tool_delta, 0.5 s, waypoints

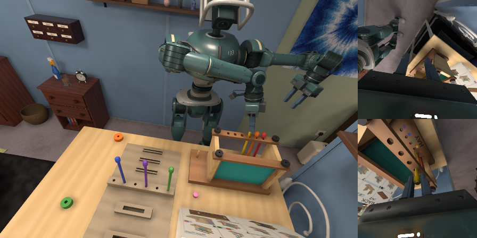R 353 473 474, 21 92 -34, 48 20 85, 17. L 561 425 604, -20 98 -4, 22 1 -97, 39. Base. Camera 719, 6 69 72, 100 -9 0

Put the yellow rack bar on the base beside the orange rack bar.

R500500505500502499483 L500500500 B500500500
